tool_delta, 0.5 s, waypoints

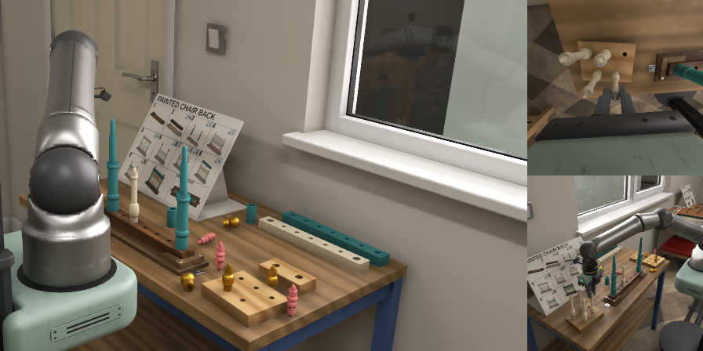R -478 500 1668, 0 100 0, 71 0 -71, 17. Base. Camera 657, 2 31 95, 100 -7 0

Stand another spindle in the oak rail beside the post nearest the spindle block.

R510518450500500507483 B500500500
